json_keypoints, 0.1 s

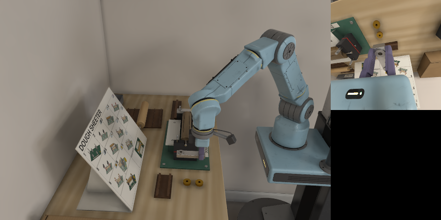R 474 368 173, -1 -1 -100, 0 100 -1, 23. Base. Camera 521 1126 783, 8 -86 -50, -100 -9 -1
{"arm": {"points": [474.9, 369.2, 292.9, 474.2, 346.1, 173.2, 474.2, 389.1, 172.7]}, "base": [0.0, 0.0, 0.000]}

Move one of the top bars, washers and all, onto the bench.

{"arm": {"points": [471.5, 394.3, 253.6, 470.9, 375.6, 133.8, 470.9, 410.7, 133.4]}}
